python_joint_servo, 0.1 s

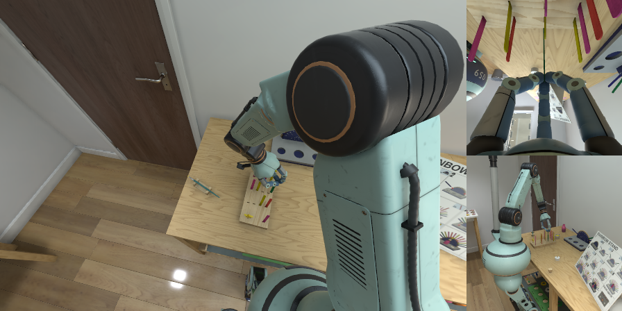R joints -37 33 115 -34 58 95, 349 129 151, -2 -56 -83, 85 -44 28, 1, tips 0 -8 147, 7 5 147, -7 4 146. Torso joints 317. Base. Head 12 57. Camera 37 225 756, 53 11 -84, 21 -98 0
arm.servo_j([-0.640, 0.574, 2.004, -0.599, 1.004, 1.657])
arm.gripper.move(0.001)
arm.move_thumb(0.000, -0.008, 0.147)
arm.move_index(0.007, 0.005, 0.147)
arm.move_middle(-0.007, 0.004, 0.146)
torso.move(0.317)
base.move(0.000, 0.000, 0.000)
head.move(0.211, 0.995)

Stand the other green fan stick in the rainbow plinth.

arm.servo_j([-0.633, 0.544, 1.962, -0.581, 1.047, 1.415])
arm.gripper.move(0.000)
arm.move_thumb(0.000, -0.006, 0.145)
arm.move_index(0.005, 0.002, 0.146)
arm.move_middle(-0.005, 0.003, 0.145)
head.move(0.209, 0.993)
